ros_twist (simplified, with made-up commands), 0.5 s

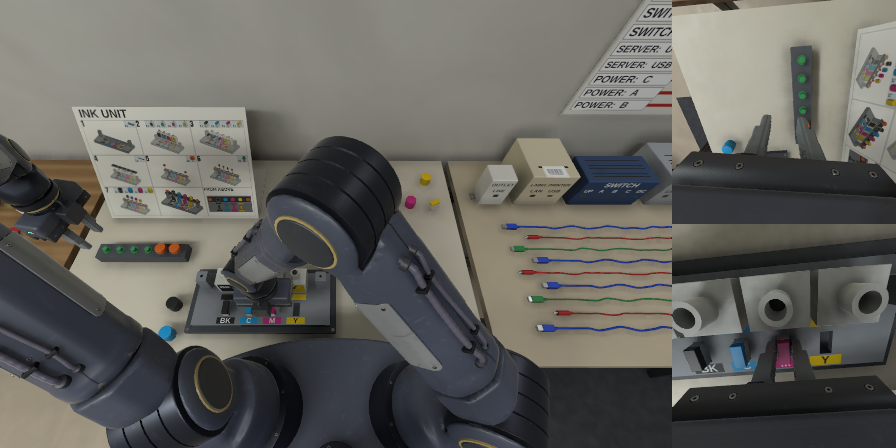R 266 148 837, 0 0 -100, 0 -100 0, 18. L 378 527 973, 0 0 -100, 99 -17 0, 32. Base. Head 0 57. Camera 42 3 1544, 54 0 -84, 0 -100 0

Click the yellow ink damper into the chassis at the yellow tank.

right_twist: {linear: {x: -0.001, y: 0.000, z: 0.031}, angular: {x: 0.00, y: 0.00, z: 0.00}}
right_gripper: {position: 0.026}
left_twist: {linear: {x: 0.000, y: 0.000, z: 0.000}, angular: {x: 0.00, y: 0.00, z: 0.00}}
left_gripper: {position: 0.032}
cmd_vel: {linear: {x: 0.000, y: 0.000}, angular: {z: 0.000}}
head: {pan: 0.00, tilt: 0.00}
